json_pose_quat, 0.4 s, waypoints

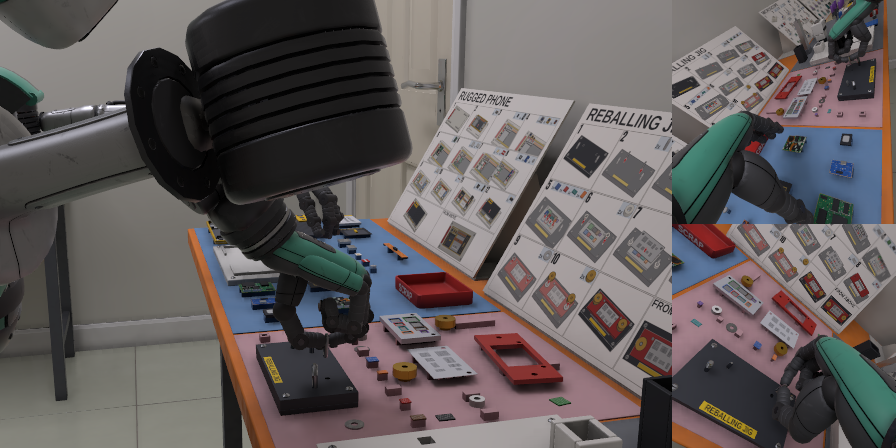R 455 -10 43, 5 1 -100, 100 3 5, 0, tips 17 37 106, 19 53 108, 7 44 68, -10 41 61, -22 40 55. L 478 320 90, 0 -30 -96, -63 75 -23, 96, tips 15 12 123, 21 -106 124, 4 -106 125, -13 -107 122, -28 -104 102. Base. Camera 276 -734 335, 24 95 -21, 97 -25 0
{"right": {"position": [0.455, -0.010, 0.043], "rotation": [0.013, 0.695, 0.718, 0.019], "gripper": 0.000, "thumb": [0.017, 0.037, 0.106], "index": [0.019, 0.053, 0.108], "middle": [0.007, 0.044, 0.068], "ring": [-0.010, 0.041, 0.061], "little": [-0.022, 0.040, 0.055]}, "left": {"position": [0.478, 0.320, 0.090], "rotation": [0.050, 0.328, -0.933, 0.141], "gripper": 0.096, "thumb": [0.015, 0.012, 0.123], "index": [0.021, -0.106, 0.124], "middle": [0.004, -0.106, 0.125], "ring": [-0.013, -0.107, 0.122], "little": [-0.028, -0.104, 0.102]}, "base": [0.000, 0.000, 0.000]}

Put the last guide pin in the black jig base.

{"right": {"position": [0.455, -0.015, 0.027], "rotation": [0.016, 0.714, 0.700, 0.015], "thumb": [0.018, 0.039, 0.105], "index": [0.019, 0.052, 0.106], "little": [-0.021, 0.040, 0.055]}, "left": {"position": [0.478, 0.321, 0.089]}}
